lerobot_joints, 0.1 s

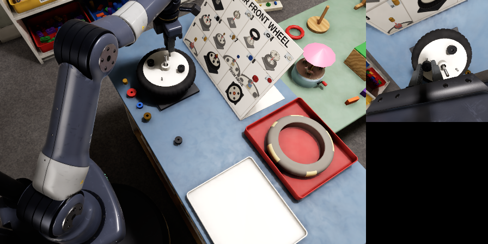R joints -34 52 46 0 83 -140, 554 335 137, -1 0 -100, -11 -99 0, 24. Torso joints 412. Base. Camera 249 -266 843, 24 41 -88, 86 -51 0
{"j1.pos": -34.0, "j2.pos": 52.0, "j3.pos": 45.5, "j4.pos": 0.4, "j5.pos": 82.9, "j6.pos": -139.6, "grip.pos": 21, "t1.pos": 412.1, "forward.pos": 0.0, "left.pos": 0.0, "turn_left.pos": 0.0}

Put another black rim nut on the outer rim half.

{"j1.pos": -33.9, "j2.pos": 52.1, "j3.pos": 46.2, "j4.pos": 0.4, "j5.pos": 82.1, "j6.pos": -139.7, "grip.pos": 0, "t1.pos": 412.1, "forward.pos": 0.0, "left.pos": 0.1, "turn_left.pos": 0.0}
